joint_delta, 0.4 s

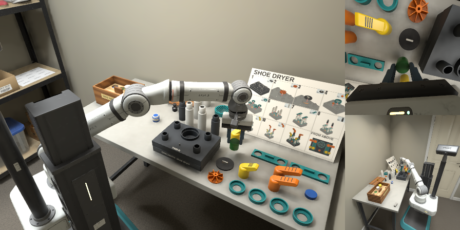R joints 130 55 39 0 85 -73, -406 -554 80, -1 -1 -100, 84 54 -1, 37. Torso joints 305. Base. Camera -858 155 752, 64 -54 -55, -67 -74 -4

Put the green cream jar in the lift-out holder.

R462397570500534578488 B500500500
